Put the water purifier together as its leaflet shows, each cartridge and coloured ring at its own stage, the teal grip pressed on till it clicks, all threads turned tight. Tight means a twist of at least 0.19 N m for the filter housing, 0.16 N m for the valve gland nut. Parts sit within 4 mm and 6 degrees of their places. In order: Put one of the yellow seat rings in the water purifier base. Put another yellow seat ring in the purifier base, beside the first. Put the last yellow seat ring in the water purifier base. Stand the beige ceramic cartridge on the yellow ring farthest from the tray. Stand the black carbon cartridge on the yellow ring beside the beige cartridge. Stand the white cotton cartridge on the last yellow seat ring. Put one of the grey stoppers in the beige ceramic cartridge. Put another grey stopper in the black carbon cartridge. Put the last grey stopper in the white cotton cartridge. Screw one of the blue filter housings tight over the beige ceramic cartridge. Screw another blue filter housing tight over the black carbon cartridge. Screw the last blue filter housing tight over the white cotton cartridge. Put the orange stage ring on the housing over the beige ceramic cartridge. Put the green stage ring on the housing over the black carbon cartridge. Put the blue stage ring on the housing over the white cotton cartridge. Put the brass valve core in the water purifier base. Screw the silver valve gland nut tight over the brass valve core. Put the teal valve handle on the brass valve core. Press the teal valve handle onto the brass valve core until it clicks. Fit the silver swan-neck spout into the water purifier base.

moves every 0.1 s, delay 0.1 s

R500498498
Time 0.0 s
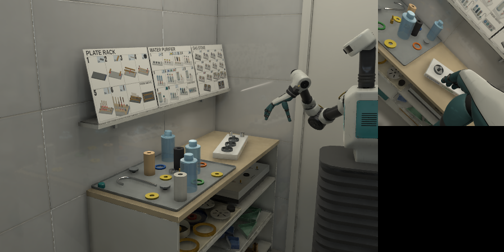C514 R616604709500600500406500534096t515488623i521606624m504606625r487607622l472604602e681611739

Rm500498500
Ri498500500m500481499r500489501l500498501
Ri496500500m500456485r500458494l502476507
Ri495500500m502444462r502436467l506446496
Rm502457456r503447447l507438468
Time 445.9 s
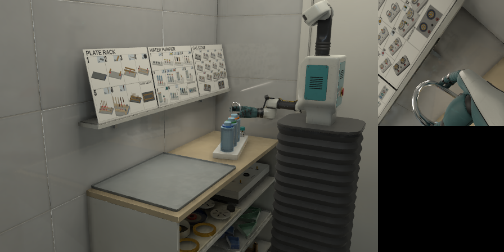C514 R576614810419495442442500581087t515496624i523597626m506598625r490543556l478541551e687598766

R500505499
R500505498
R500504499t501526501m500491500
R500504499
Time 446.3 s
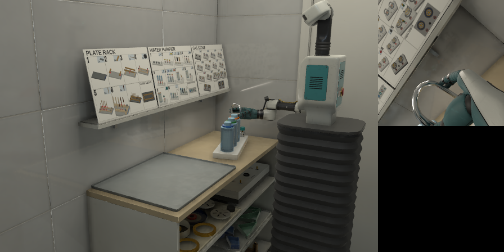C514 R576616810419495442442500581087t515496624i523597626m506598625r490543556l478541551e686599765

R500504499
R500505498
R500504498
R500504499
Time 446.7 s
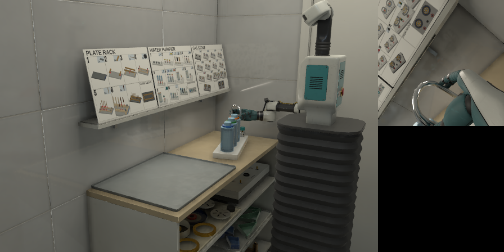C514 R576619810419495442442500581087t515496624i523597626m506598625r490543556l478541551e685600764

R500504499
R499505499
R499503498
R500501499
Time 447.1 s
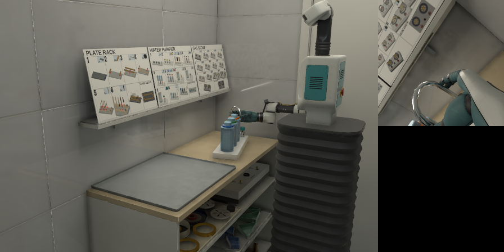C514 R576621810419495442442501581087t515496624i523597626m506598625r490543556l478541551e683601764

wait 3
Rt500513501i500492501m500495500
Rt499500500i500499500m500500501
Rt500498500i500502500m500502500
Rt500496500m500504500
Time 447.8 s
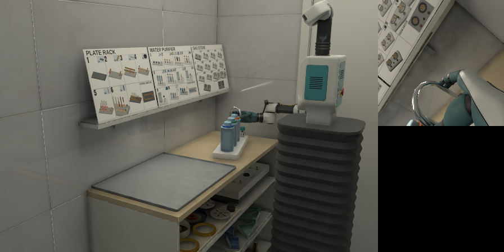C514 R576621810419495442442501581089t514494624i524598626m506598625r490543556l478541551e683601764

Rt501493499i500504500m500509500r500499502l500499501
Ri500506499m500507500r500496503l500498505
Rt501497499r500499505l501498505
Ri500503499r500499503l501498504
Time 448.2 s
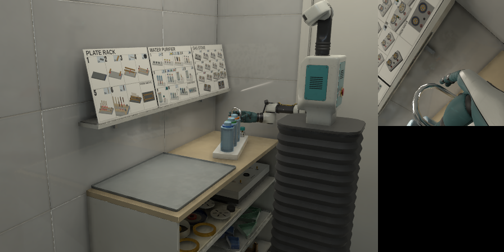C514 R576621810419495442442500581096t515487623i524604625m506606625r490541558l478540553e683601764

Rr500501505l501500504
Rr500499505l500500504
hold
Rr500500502
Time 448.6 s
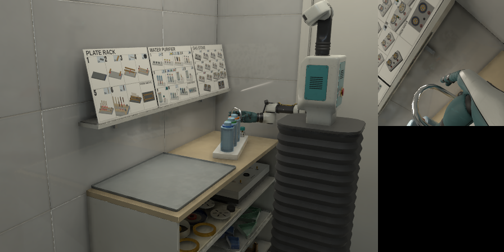C514 R576621810419495442442500581096t516487623i524605624m506607625r490541564l479539559e683601764

Rr500500501
Rr500500501
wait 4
R504498502
R512499507
R517494511500500495500t499518502i500488501m500487500
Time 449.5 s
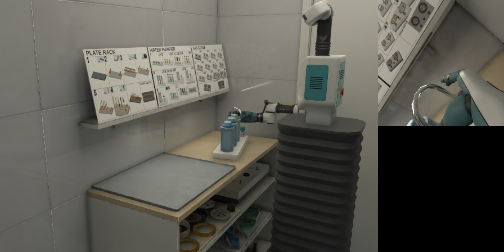C514 R577621811419495442442500581096t516487623i524605624m506607625r490540566l478539560e684600765

R515484509501501487500
R509476504502502482500t500516501i500488500m500487500
R503477500503503481500t500512500i500490500m500488500
R500481499502503482500t500513500i500489500m500488500
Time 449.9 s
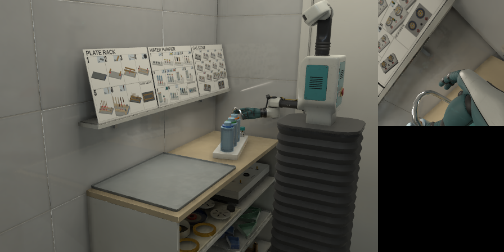C514 R582616815418511443444509582072t515505624i524592625m506593625r490540566l478539560e694592768

R499482499502503482500t500515500i500488500m500488500
R498482499501504482500t500512500i500489500m500488500
R498482499501506481500t500509500i500488500m500488500
R499483500502507481500t500502500i500489500m500489500
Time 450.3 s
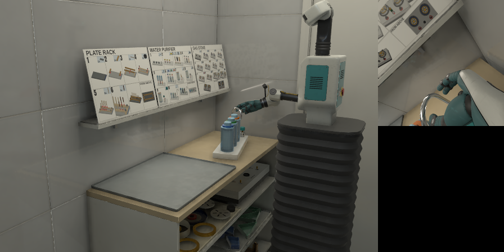C514 R582611815421532447451520585042t515521625i524578626m506578625r490540566l478539560e697589769

R500482500503511482500t500502500i500494500m500495500
R500482500504516482500t500500499i500499500m500499500
R501484500505522485500t501515496i499493498m500494498r500500498l501500499
R502487500507527491500t501506499i500496499m500497499r500500499l501500500
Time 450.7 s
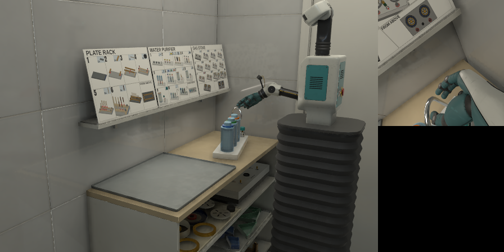C514 R583605816425554463473526593032t515524624i524570626m506570625r490540566l478539560e693593768

R502490498508530495500t501516496i499490498m500492498r500500498l500500498
R500492496508531495500t499494502i501503501m500502501r500500501l500500501
R497493493506531493500t499493502
R493495489503529490500
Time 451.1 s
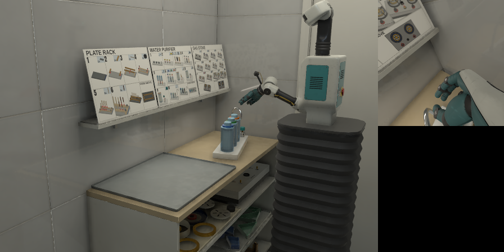C514 R584601817422563501514517598017t515533623i523564625m506566624r490540565l479539559e674611753

R490496486501528487500
R488497483499527485500
R486498480497528483500
R485499479495527483500
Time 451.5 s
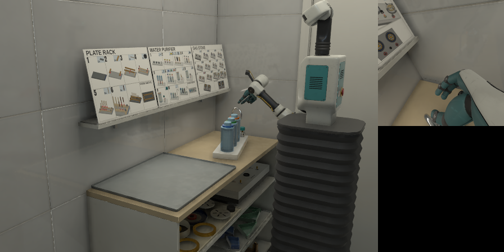C514 R581600813440574529553510584028t515526624i524568625m506568625r490540566l479539560e638614735

R485501480495525484500
R488504484496520487500
R492506488497514491500
R496504493499507496500
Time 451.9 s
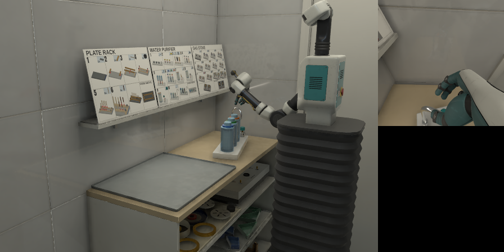C514 R577602807467586540578501563028t515526624i524568625m506568625r490540566l479539560e622606728

hold
hold
hold
hold
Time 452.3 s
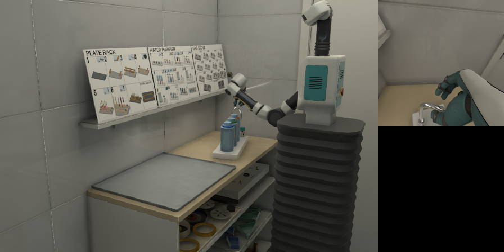C514 R577603806470586540580500560028t515526624i524568625m506568625r490540566l479539560e621606727

hold
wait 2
R501503497
R502508497500499500500
R500511498
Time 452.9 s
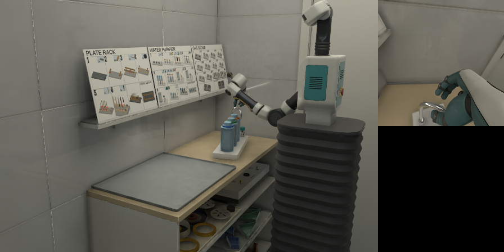C514 R577605806470587540580500560028t515526624i524568625m506568625r490540566l479539560e622607727

R498510501
R497510503
R497508503
R499504502
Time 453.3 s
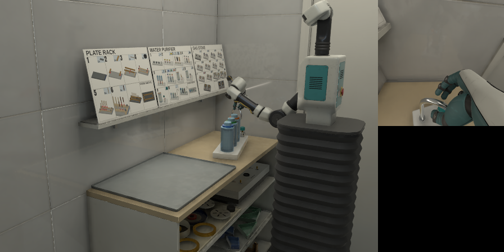C514 R576609807470587540579500561028t515526624i524568625m506568625r490540566l479539560e623607727

R500500500500500500500
hold
Rt500506500i500495500m500496500
hold
Ri500495500m500496500
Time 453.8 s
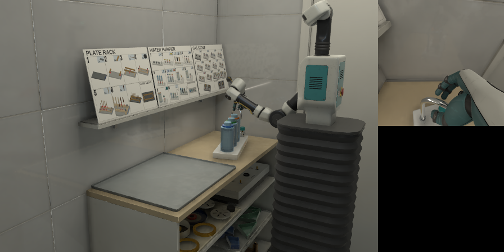C514 R576610807470587540579500561024t515528624i524566625m506567625r490540566l479539560e623607727

Rt500505500i500495500m500496500
Rt500504500i500495500m500496500
Rt500504500i500495500m500496500
Rt500504500i500496500m500496500
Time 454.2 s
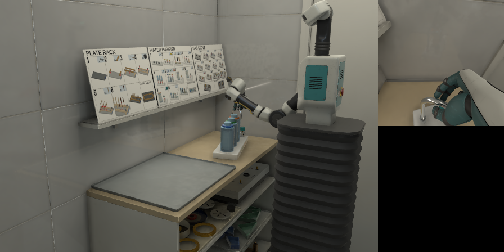C514 R576610807470587540579500561012t515534624i524560626m506562625r490540566l479539560e623607727

Rm500496500
Rt500502499i499498499m500500499
Rt501506497i499496498m500499499r500500498l500500498
Rt501507497r500500497l501500497
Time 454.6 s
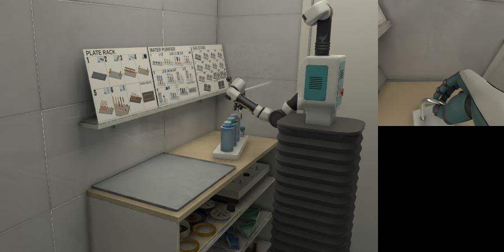C514 R576610807470587540579500561009t515535625i524559626m506558624r490540566l479539560e623607727

Rt501507498i499495499
Rm500499500r500500497l501500497
Rt501505499r500500497
Rl500500498
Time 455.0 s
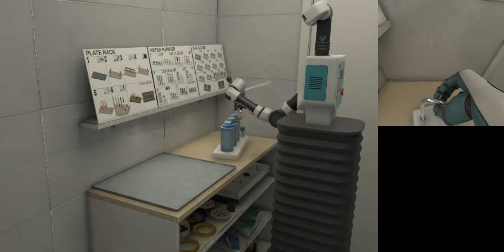C514 R576610807470587540579500561007t515537624i524559626m506558624r490540562l479539556e623607727

Ri499494498r500500497l500500498
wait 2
Ri499495498r500501499l500501499
R501497498
hold
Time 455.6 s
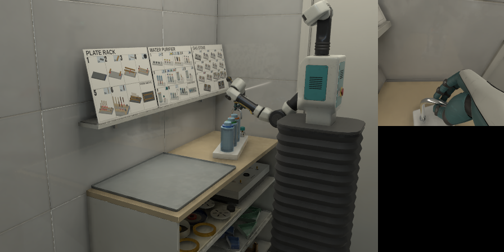C514 R576610807470587540579500561007t515536624i524558626m506558624r491540559l479540553e623607727

Rm500499500r499501499l500501499
hold
hold
R503497500500493499500
R506497503499485499500
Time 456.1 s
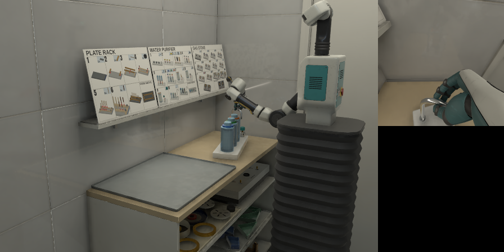C514 R576610807469587539578500563007t515536624i524558626m506557624r490541558l478541552e624608727

R509498507498477498500
R510498509498472498500
R509498511498469497500
R507498511498468497500
